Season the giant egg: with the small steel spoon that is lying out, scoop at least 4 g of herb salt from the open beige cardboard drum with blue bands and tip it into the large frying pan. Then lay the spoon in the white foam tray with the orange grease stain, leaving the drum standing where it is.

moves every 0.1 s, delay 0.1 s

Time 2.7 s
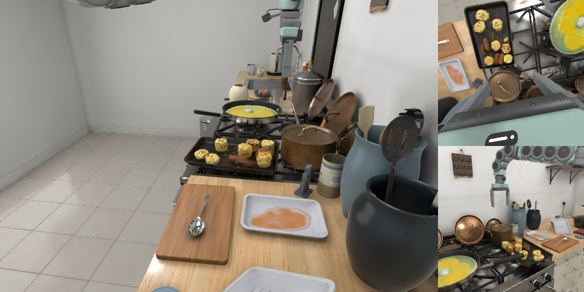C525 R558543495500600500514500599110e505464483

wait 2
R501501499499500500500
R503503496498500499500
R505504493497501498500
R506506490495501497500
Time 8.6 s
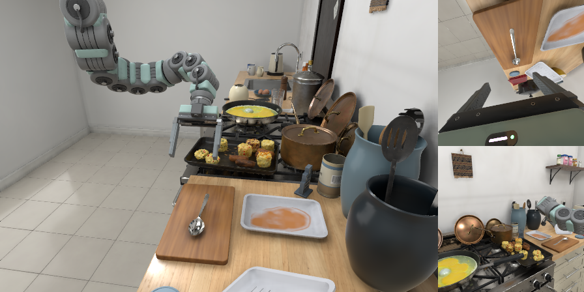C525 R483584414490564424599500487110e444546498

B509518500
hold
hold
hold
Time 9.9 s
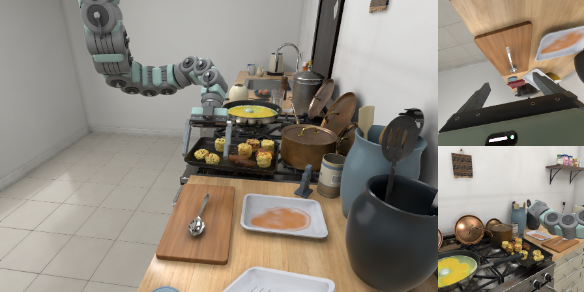C525 R489590422490564424599500487110e449552506

R500521500e499520500
R500518500e500519500
R500515500e501518501
R500509500e501512502
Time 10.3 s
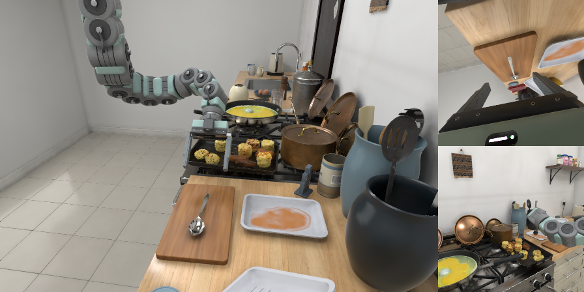C525 R489600422490564424599500487110e449561505

hold
hold
R500500500
hold
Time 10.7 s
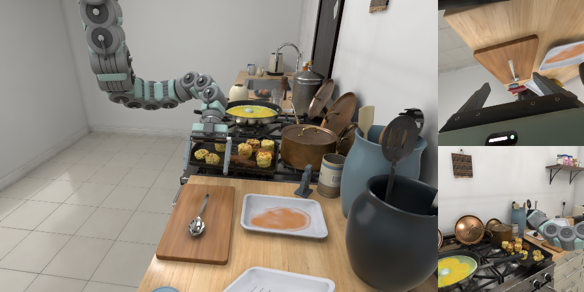C525 R489602422490564424599500487110e450564506

R500500500500500500460
R500502496500500500460
R500504491500500500460
R499508481
R499513472
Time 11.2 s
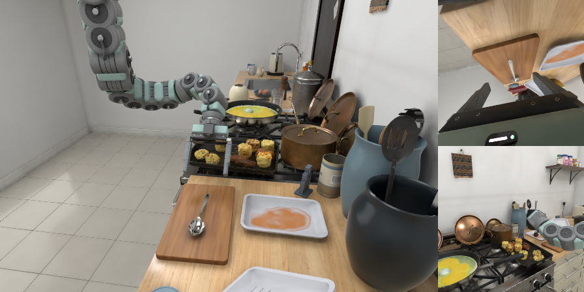C525 R489603421490564424599500487110e450565505

R499516469500500500460
R500517471500500500460
R500519480501500499460
R500519488501500499460e501505493
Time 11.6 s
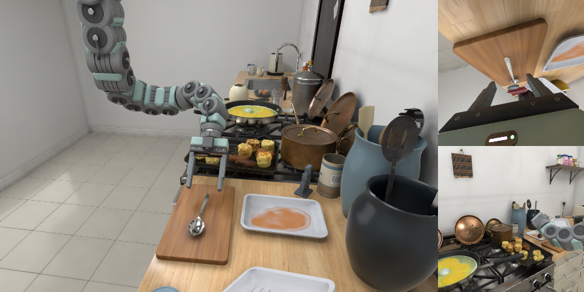C525 R488609408489564424599501486074e453569497

R500516494
R500512496
R499508498
R500503500
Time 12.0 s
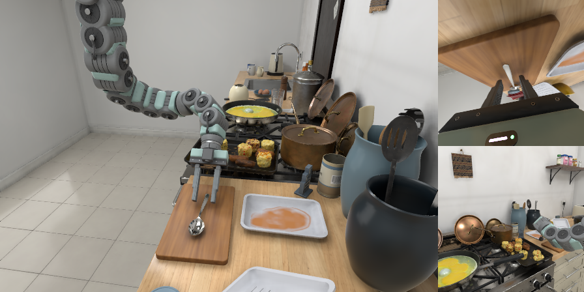C525 R488616404489564424599500485038e453572494

hold
hold
hold
R500501500
hold
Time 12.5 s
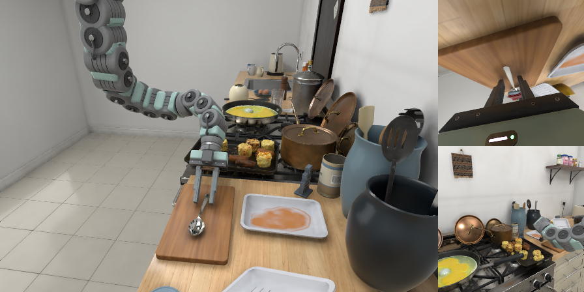C525 R488617404489565424599500486034e453572494

R500501500
R500502500
R500502500
R500502500
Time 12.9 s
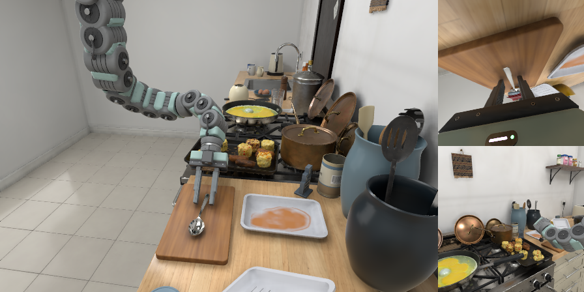C525 R488618404489565424599500486034e453572494

R500502500
R500502500
R500500500
hold
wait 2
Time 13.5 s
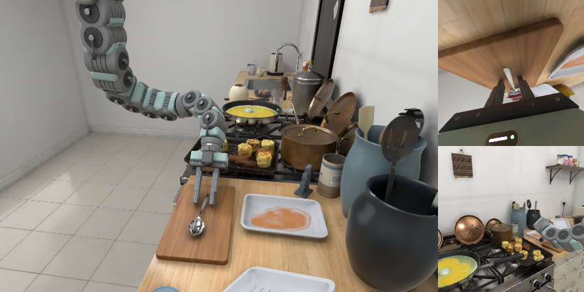C525 R488618404489565424599500486034e453573494

hold
hold
hold
R500500500500500500466
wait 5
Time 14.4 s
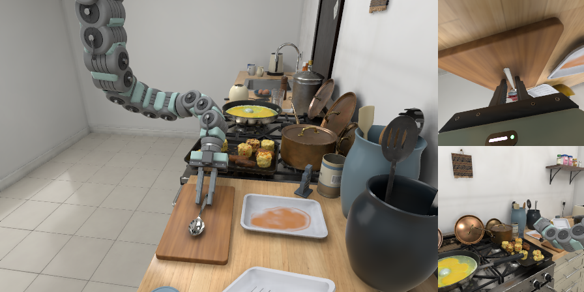C525 R488618404489565424599500486017e453573494

hold
hold
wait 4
R500494501
R500486503
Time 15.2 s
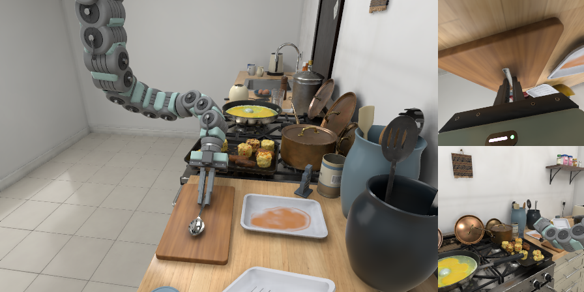C525 R488618404489565424599500486010e453573494

R501475505
R503465507499500501500
R512463510501497503500
R523465512503492506500e522479508
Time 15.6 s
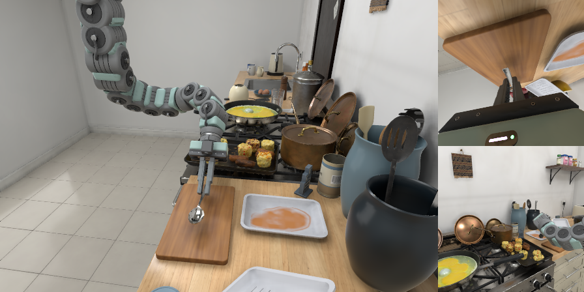C525 R489608406490565425599500486010e454568496

R536471512505486511500e531477506
R548477513506481514500e538476503
R552479514507479515500e538476501
R551480515507478515500e536473500
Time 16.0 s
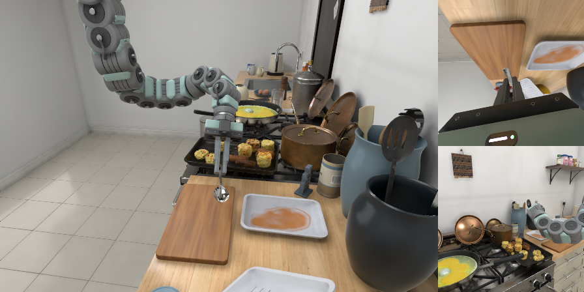C525 R503595412494569428599515506010e466559499

R548481516508477514500
R547482517508476513500
R545483518507476512500
R544483518507476511500
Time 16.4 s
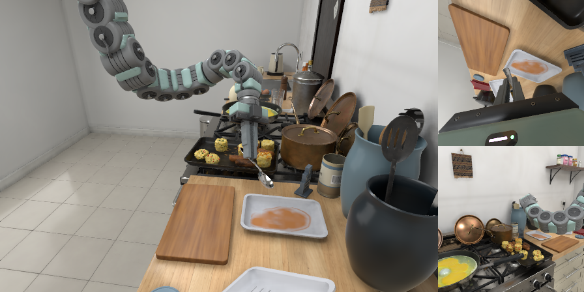C525 R524587419501576435585533540010e481547498

R542482518506475510500
R540483518505475510500
R536484516504475510500e519483492
R536483514502474510500
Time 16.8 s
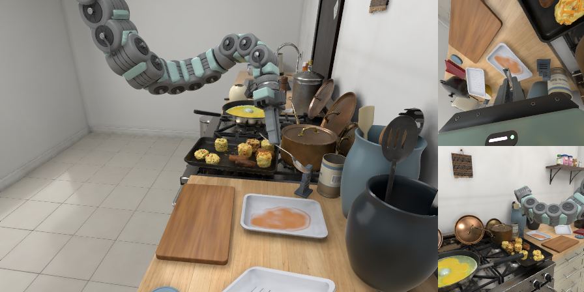C525 R542579427510582444559541570010e491536496

R534485512501474510500
R532484509500474509500
R529486506499474509500e515488488
R528487504498474509500e514490485
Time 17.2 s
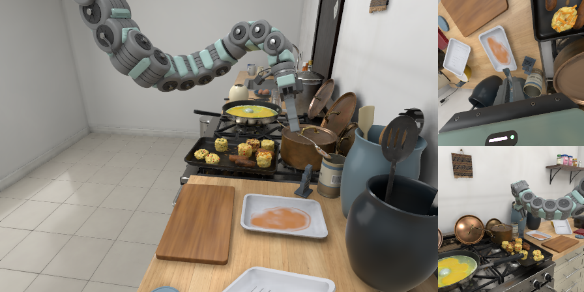C525 R557572432518585451521546586010e498529491

R529490503497475510500e513488483
R526492499496475510500e513490482
R525489498495474510500e514491483
R523490495495475510500
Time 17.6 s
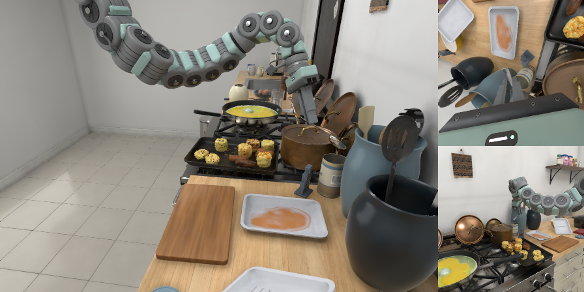C525 R569567433523586454480550584010e505525484

R523492495495475511500
R522493495495475511500
R519491494495476512500
R516492494496476513500
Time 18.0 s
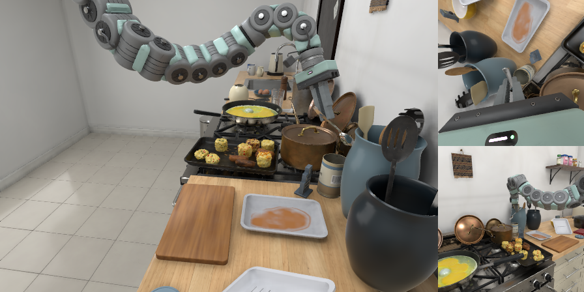C525 R579563431525586456443550565010e511519474

R513491492497476514500
R508492492498477514500
R503492491499479515500e510472467
R499492491499482514500e511471469
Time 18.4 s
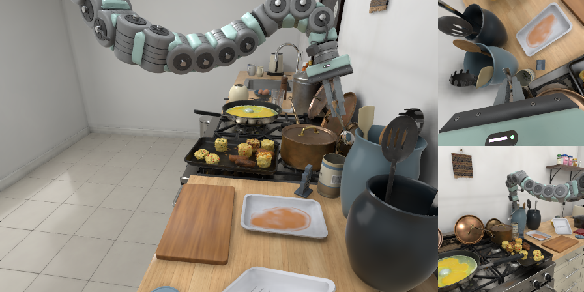C525 R584559428522589460415538537010e516509461

R497492492500487511500e508476477
R497495496501492507500e504483485
R498498498501496503500
R499499499
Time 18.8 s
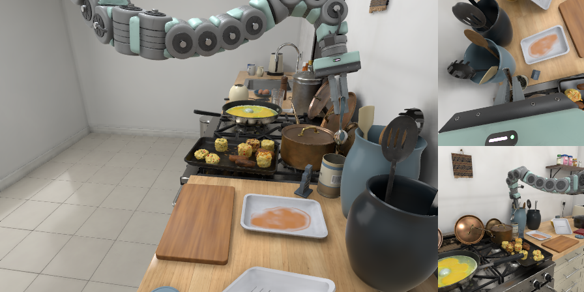C525 R584556425515592463404523518010e520499451

hold
hold
R497505496499501501500
R494510493497501501500
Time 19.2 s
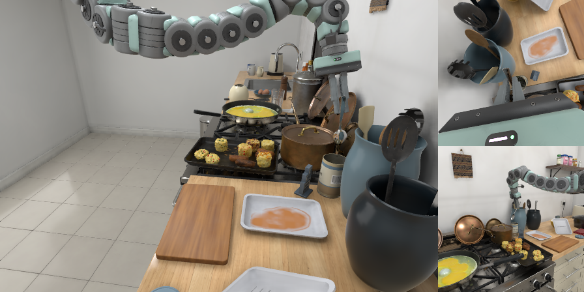C525 R583556425514592463404522517010e519499451

R493517493495501501500
R494523496493501502500
R498527500492501502500
R502527504492501502500
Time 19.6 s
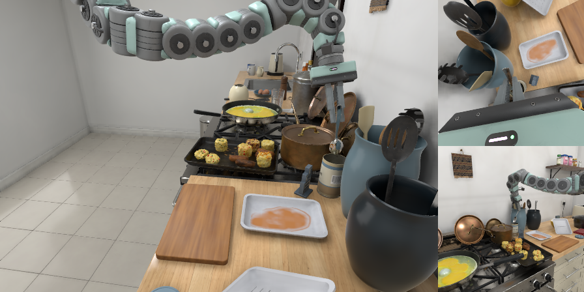C525 R581563422511589457404520517010e518503452

R502527506492502502500
R503526505493502502500
R504526504494501503500
R506523503494500503500
